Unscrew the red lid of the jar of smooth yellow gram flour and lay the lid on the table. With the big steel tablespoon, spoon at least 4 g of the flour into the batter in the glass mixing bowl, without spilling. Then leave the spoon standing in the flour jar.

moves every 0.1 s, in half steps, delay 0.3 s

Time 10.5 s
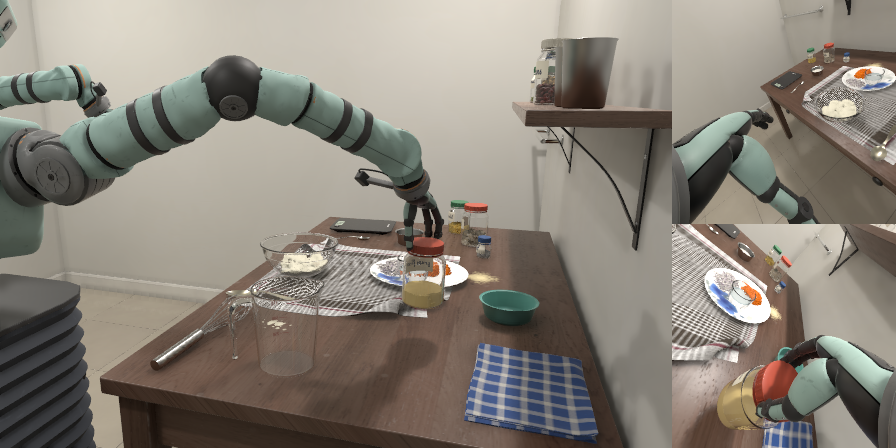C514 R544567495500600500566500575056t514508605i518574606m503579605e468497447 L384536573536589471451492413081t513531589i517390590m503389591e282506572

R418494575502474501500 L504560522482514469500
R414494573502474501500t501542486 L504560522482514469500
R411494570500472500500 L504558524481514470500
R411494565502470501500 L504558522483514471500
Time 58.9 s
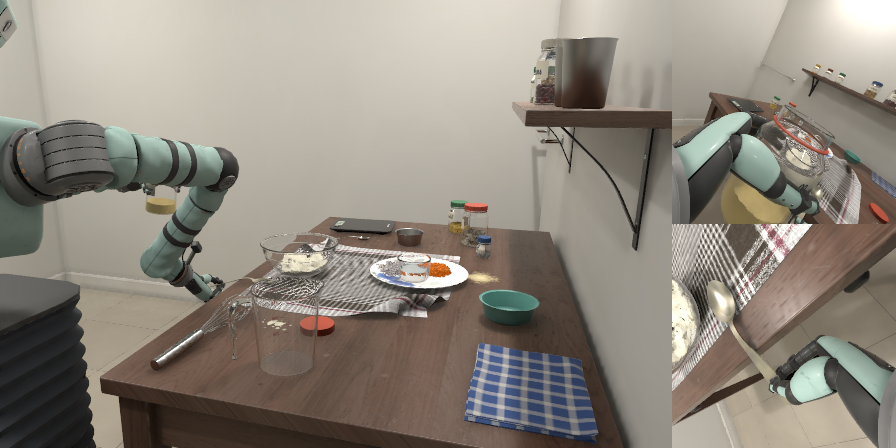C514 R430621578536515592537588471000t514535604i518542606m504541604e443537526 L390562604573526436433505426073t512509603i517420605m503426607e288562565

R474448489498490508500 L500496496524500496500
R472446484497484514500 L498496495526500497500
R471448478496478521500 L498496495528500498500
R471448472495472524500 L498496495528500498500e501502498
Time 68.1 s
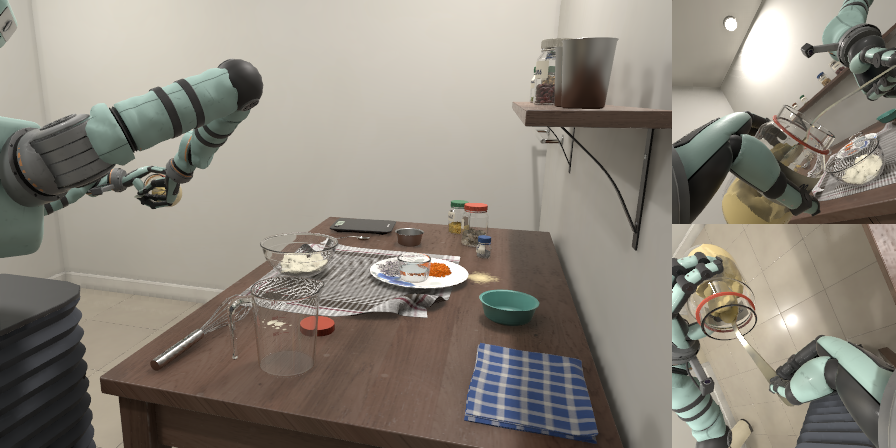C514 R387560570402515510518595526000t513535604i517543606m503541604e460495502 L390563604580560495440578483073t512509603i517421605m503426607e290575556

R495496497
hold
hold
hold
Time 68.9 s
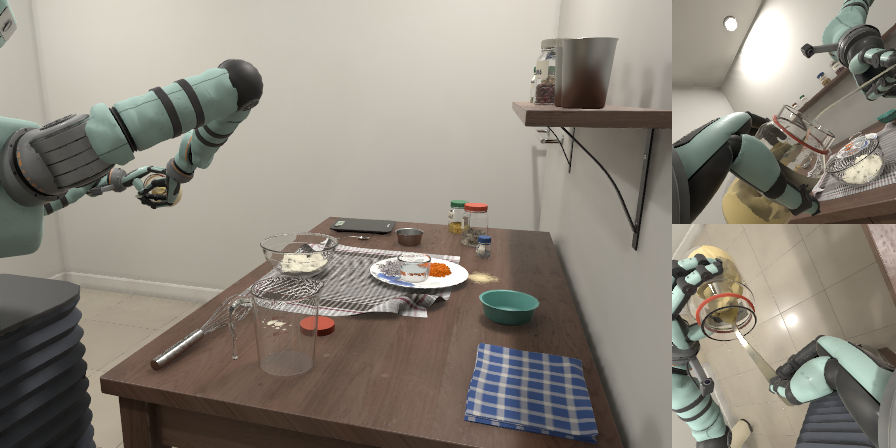C514 R388560570402515510518595526000t513535604i517543606m503541604e460496502 L390563604580560495440578483073t512509603i517421605m503426607e290575556

R498492486
R501490480498500499500
R501490476497500501500
R499488475
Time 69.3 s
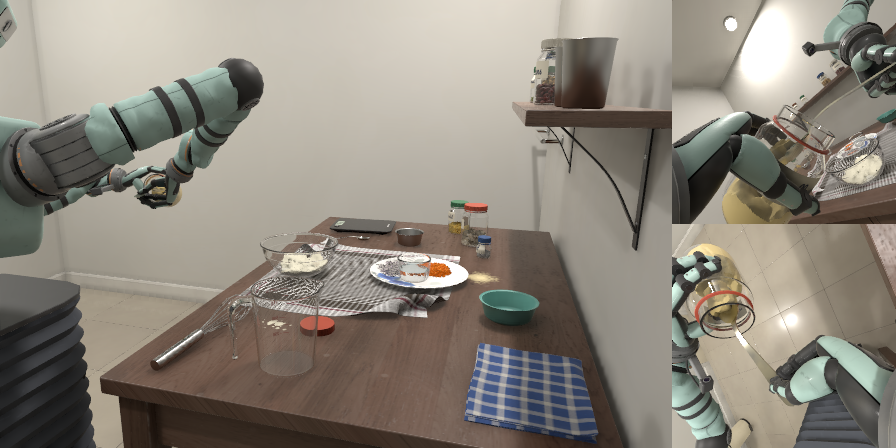C514 R388559569402515510517595526000t513535604i517543606m503541604e460495501 L390563604580560495440578483073t512509603i517421605m503426607e290575556

R498488472
R496488471
R497486470
R497486470
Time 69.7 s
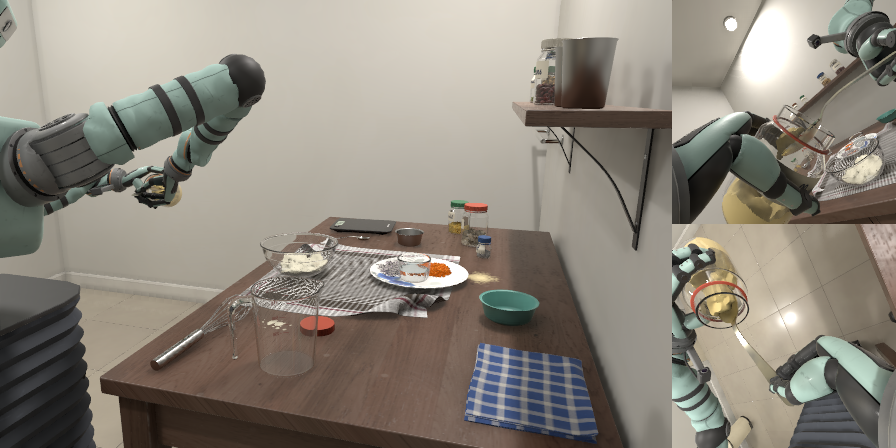C514 R388558564402515511517595525000t513535604i517543606m503541604e462494498 L390563604580560495440578483073t512509603i517421605m503426607e290575556

R497488470e502488483
R498490468503498499500
R497492465504498500500
R497494465507500499500
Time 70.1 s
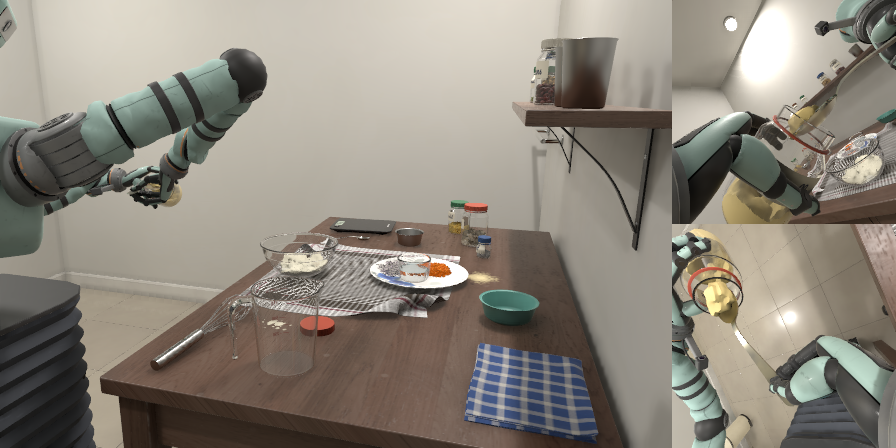C514 R388556558402515511517595525000t513535604i517543606m503541604e463492493 L390563604580560495440578483073t512509603i517421605m503426607e290575556

R500496464507500499500
R508498466509500500500
R517500471509500500500
R529500479507500499500
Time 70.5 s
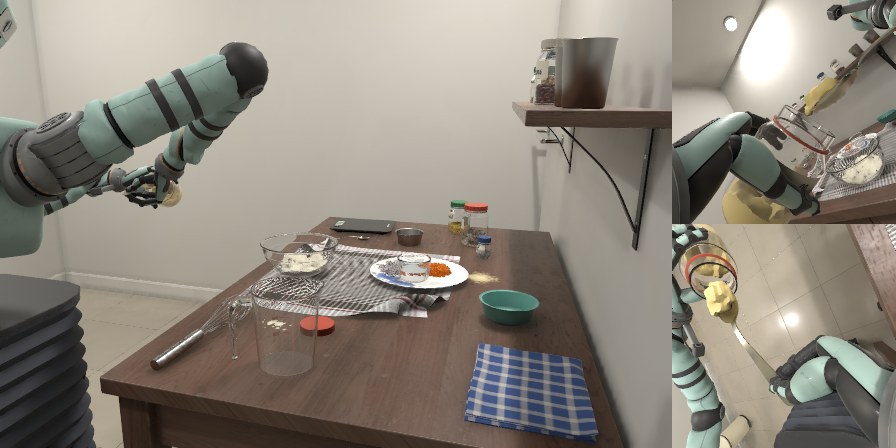C514 R388555550402515511517594529000t513535604i517543606m503541604e465490487 L390563604580560495440578483073t512509603i517421605m503426607e290575556

R538500488
R547498495
R556496499501502498500t500533480i497469480
R559496503
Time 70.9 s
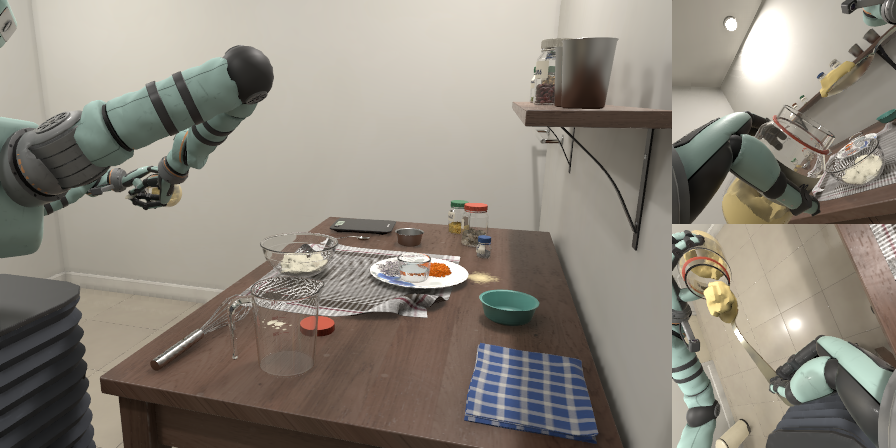C514 R392555545402514512518592534000t513535604i517543606m503541604e468492478 L390563604580560495440578483073t512509603i517421605m503426607e290575556

R560496506500502500500
R561498513500502500500
R562498520
R560498528501504498500
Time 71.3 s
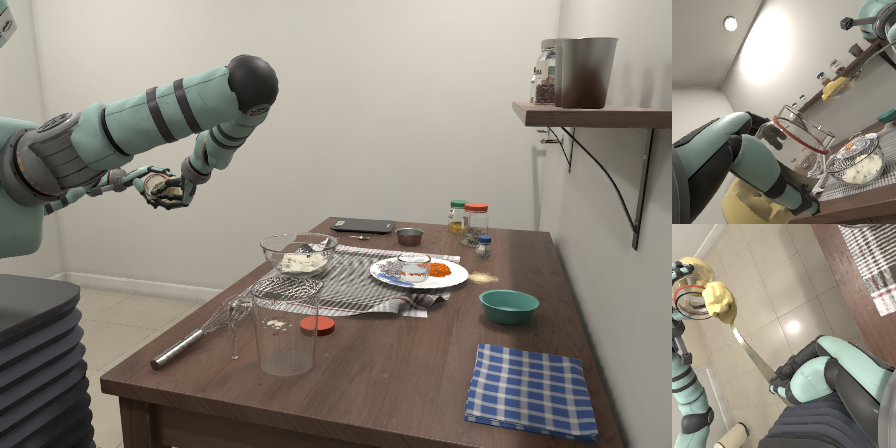C514 R406555545402515513519592534000t513534604i517542605m503541604e471496469 L390563604580560495440578483073t512509603i517421605m503426607e290575556

R559500534
R560500537
R562500538503504499500
R563504536
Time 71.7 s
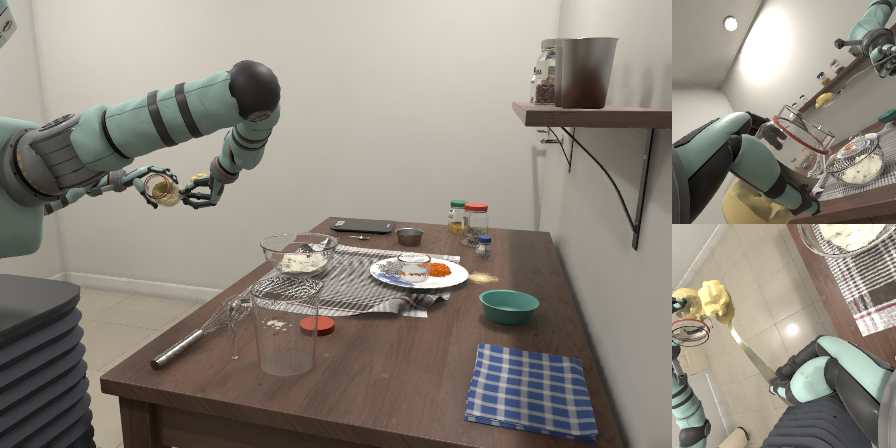C514 R421556551402515516519592534000t512534604i517542605m503541604e472499467 L390563604580560495440578483073t512509603i517421605m503426607e290575556

R563508531500504500500
R564512528500504500500
R565516522501504498500
R564522514501506498500t502534479m501488493e498514530
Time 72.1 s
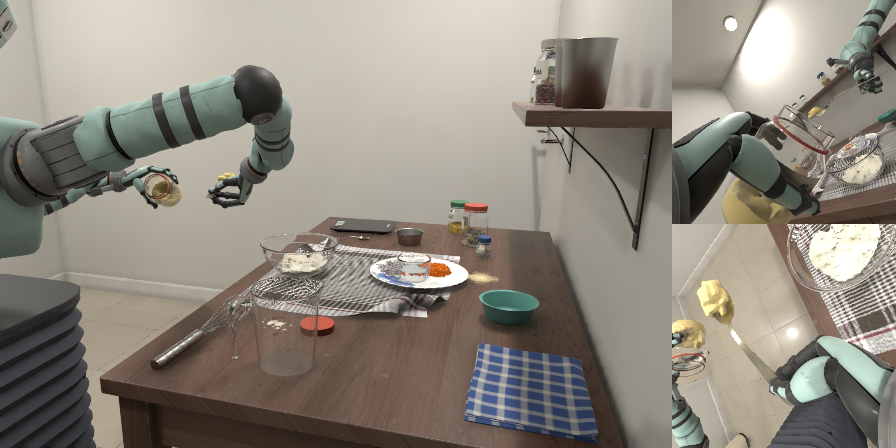C514 R436557559403515517520592534000t512534604i517542605m503541604e472500473 L390563604580560495440578483073t512509603i517421605m503426607e290575556

R563526509e497516532
R561528504501504498500
R557530497501504498500
R551530492501504498500
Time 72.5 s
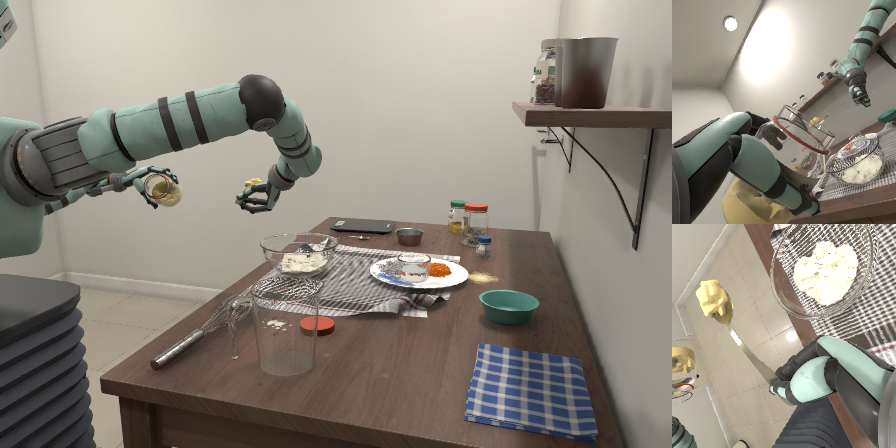C514 R451562564403515520521592533000t512534604i517542605m504541604e472503479 L390563604580560495440578483073t512509603i517421605m503426607e290575556

R547532486501504498500
R547534483501504498500
R545534482
R542532483501504498500
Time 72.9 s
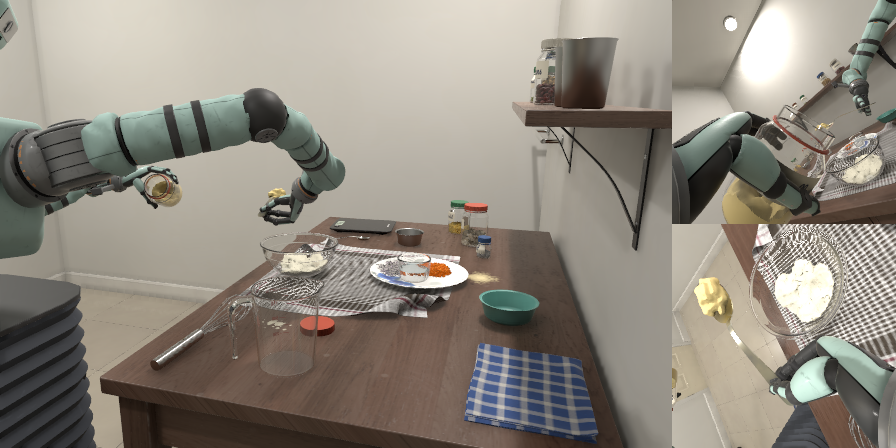C514 R463569564404515522522592533000t512534604i517541605m504541604e472508483 L390563604580560495440578483073t512509603i517421605m503426607e290575557

R538530483
R532524485
R524518488500502500500
R516510490
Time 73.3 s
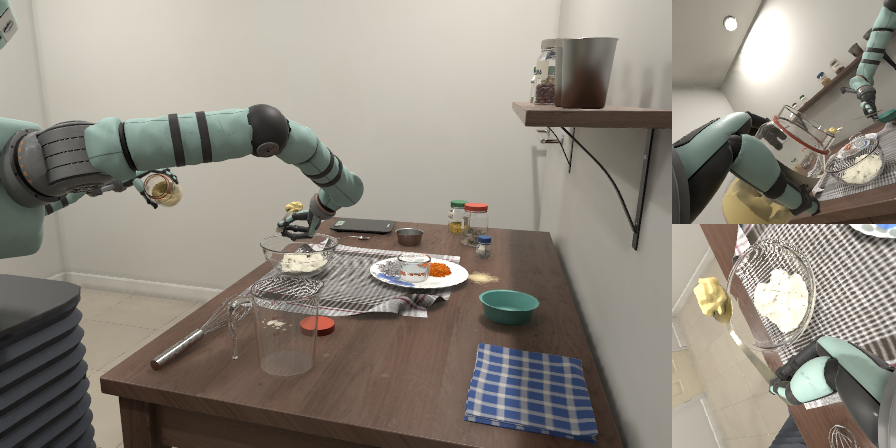C514 R475578560404515525523592533000t512534604i517541605m504541604e473515485 L390563604580560495440578483073t512509603i517421605m503426607e290575557

R507504495
R502500496
hold
hold
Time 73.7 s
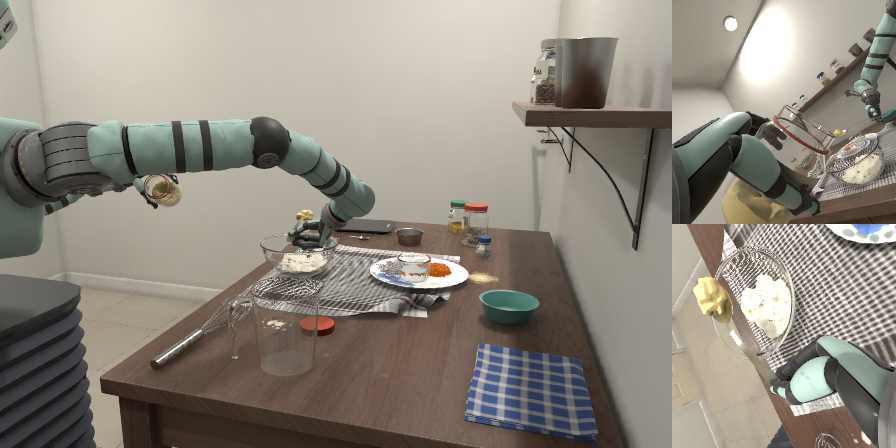C514 R480583557405515526523592532000t512534604i517541605m504541604e473520487 L390563604580560495440578483073t512509603i517421605m503426607e290575557

hold
R496496498
hold
hold
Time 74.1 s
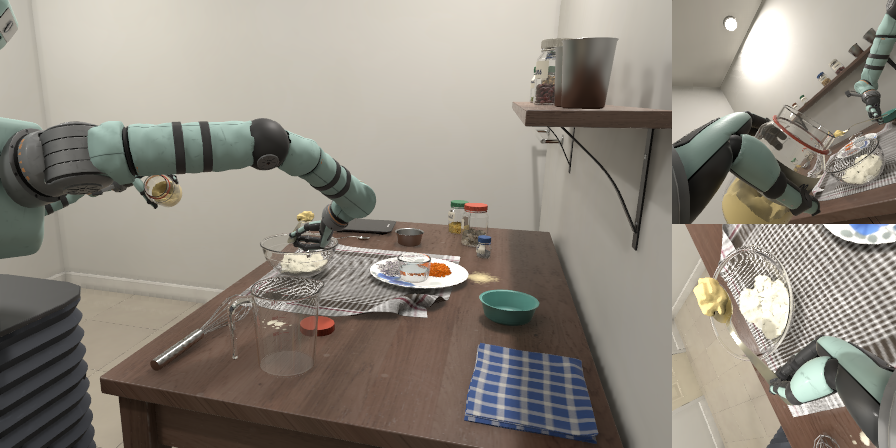C514 R481583557405515526523592532000t512534604i517541605m504541604e473521488 L390563604580560495440578483073t512509603i517421605m503426607e290575557

R496494498499500493500t503534479i497471480
R496492498496500487500
R495492497491500478500
R494490499488498470500
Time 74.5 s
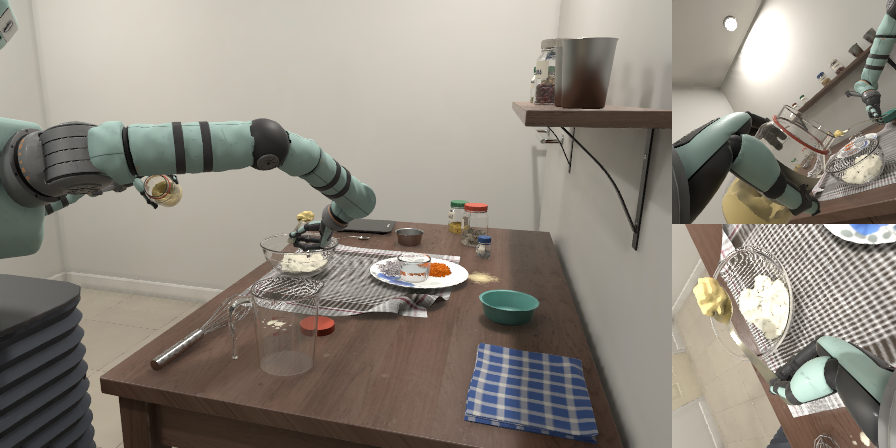C514 R481583557405516526524592532000t512534604i517541605m504541604e473521488 L390563604580560495440578483073t512509603i517421605m503426607e290575557

R494488499486498466500
R494488499485498463500
R493488501484498461500e496470496
R493490501484498461500e495476502
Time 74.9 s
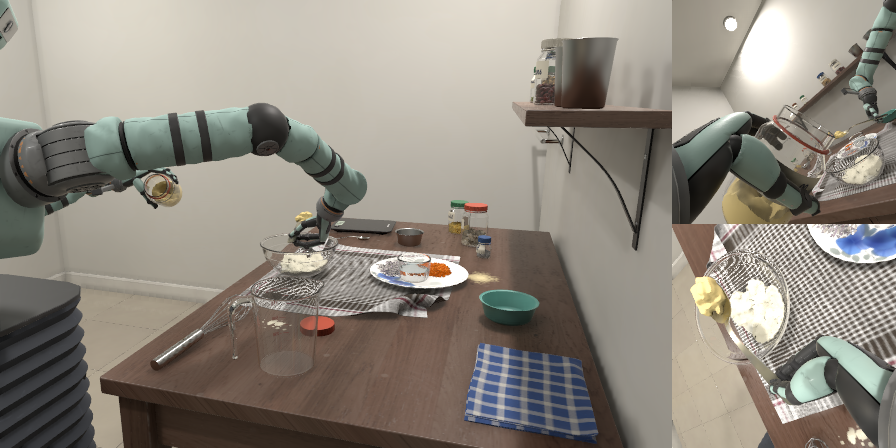C514 R481583558408532524538589526000t513534604i517541605m504541604e473515485 L390563604580560495440578483073t512509603i517421605m503426607e290575557

R493492501486496462500e491474509
R492492503484494461500e492482516
R492492503484494461500e489482521
R492494503486494462500e489486521
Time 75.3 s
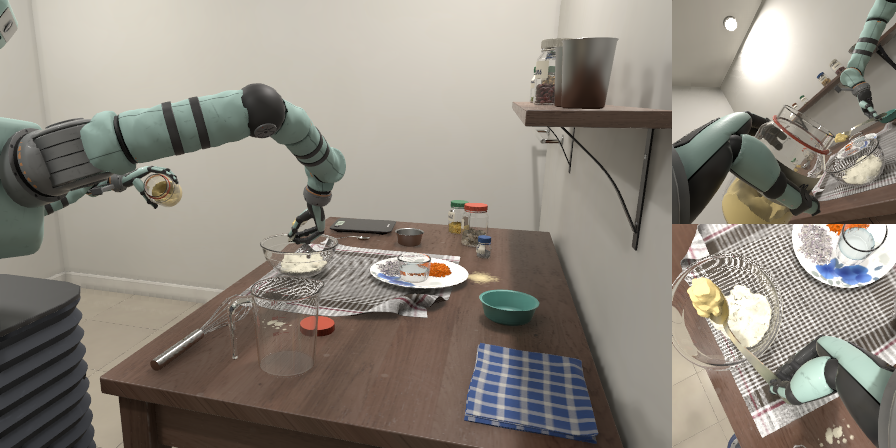C514 R480583558422560517562577516000t513534604i517541605m504541604e472507483 L390563604580560495440578483073t512509603i517421605m503426607e290575557

R492492503486492462500
R492492503486492462500e487490529
R492492503484492461500t504535479i497472481e485492535
R492490503483492462500e484494537
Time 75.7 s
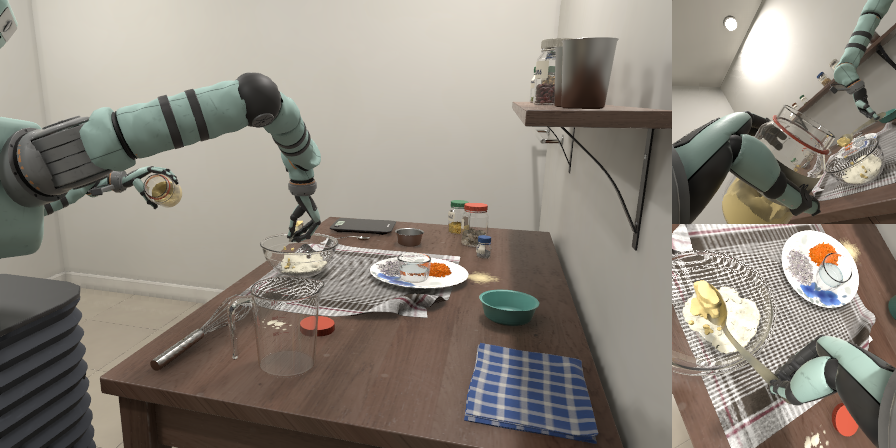C514 R480583558442581506581557512000t513534604i517541605m504541604e470502486 L390564604580560495440578483073t512509603i517421605m503426607e290575556

R492490503485490463500e483496538
R493492501485490463500e483500538
R492492503486490462500e479498541
R490490502486488462500e476496544
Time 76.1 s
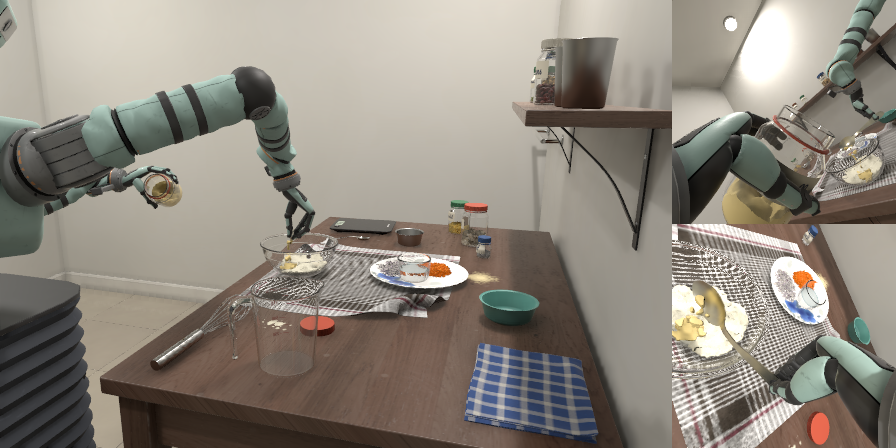C514 R480582559468594492594533512000t513534604i517541605m504541604e467499491 L390563604580560495440578483073t512509603i517421605m503426607e290575556

R492488503485488463500e474496543
R492490503485488463500e474500543
R492490503486488466500e475504541
R493492501488488470500e472498537 L497496496
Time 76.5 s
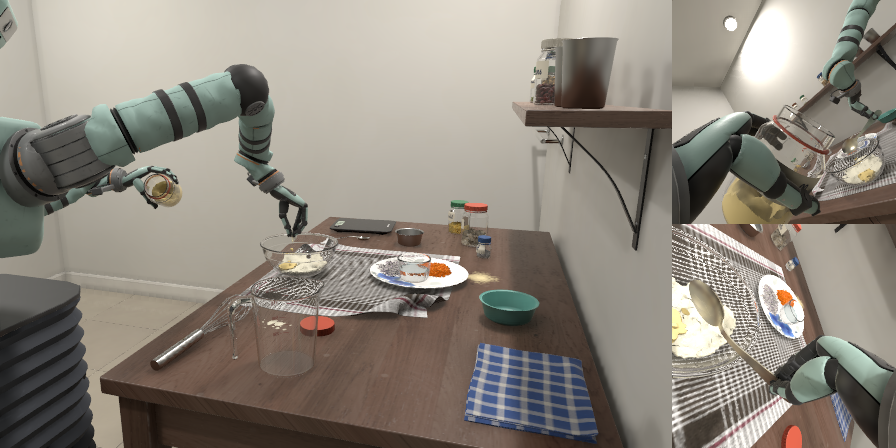C514 R479580560501597478598503519000t512533604i517541605m504541605e463498499 L390563604580560495440578483073t512509603i517421605m503426607e290575556

R496494500491492478500t505535478i497473482m500487491e476498530
R496492500494496486500
R496494500497498492500
R497496496499498497500
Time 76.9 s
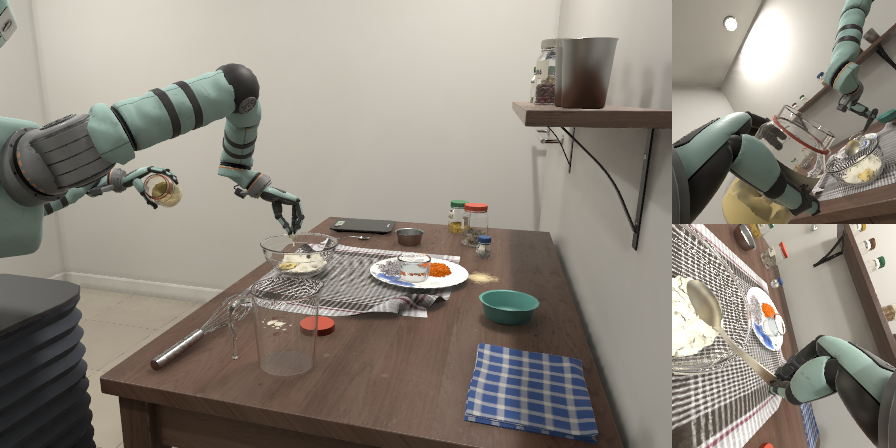C514 R479579560524592470595484527000t512533604i517541605m504541605e457497507 L390564604580560495440578483073t512509603i517421605m503426607e290575556

hold
R499496497
hold
hold
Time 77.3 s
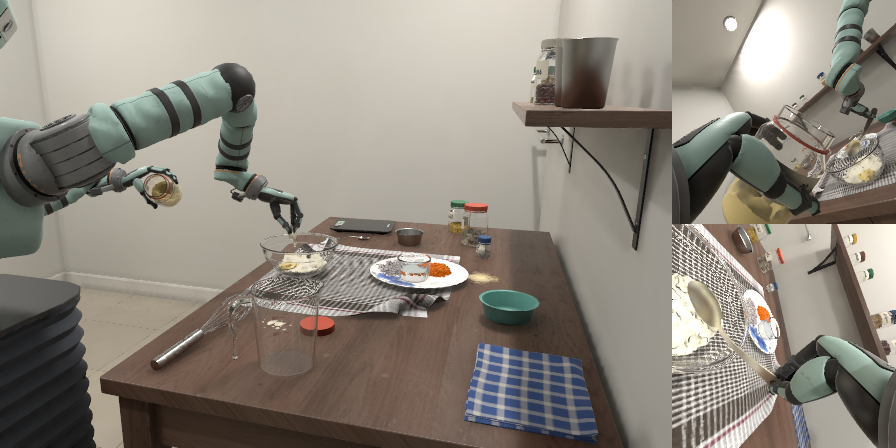C514 R479579560532589468593478530000t512533604i518541605m504541604e455497509 L390563604580560495440578483073t512509603i517421605m503426607e290575556

hold
hold
hold
hold
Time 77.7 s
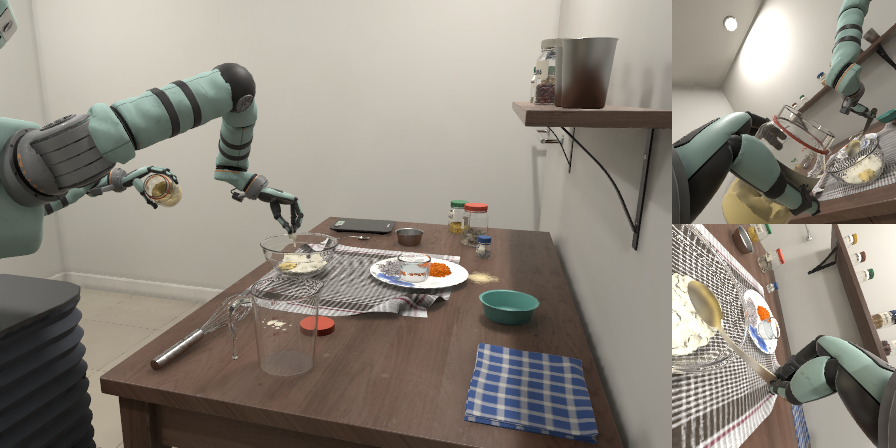C514 R479579560531589468593478530000t512533604i518541605m504541604e455497509 L390563604580560495440578483073t512509603i517421605m503426607e290575556

hold
hold
hold
hold
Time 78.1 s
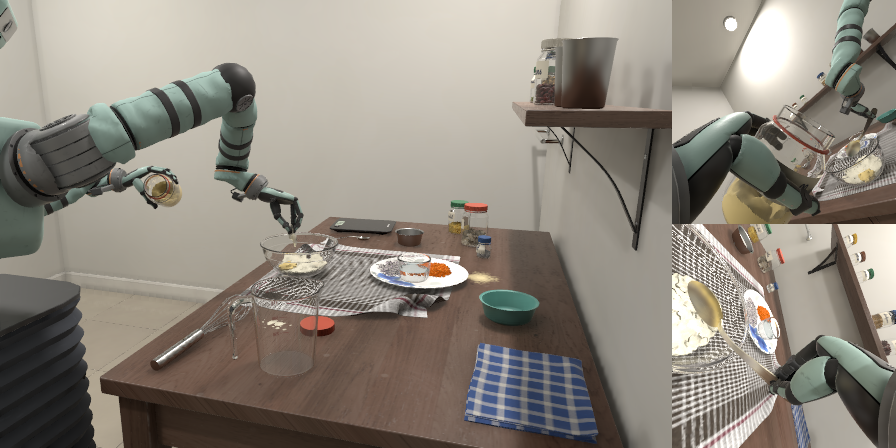C514 R479579560531589468593478530000t512533604i518541605m504541604e455497509 L390563604580560495440578483073t512509603i517421605m503426607e290575556

hold
hold
Rt506535478
hold
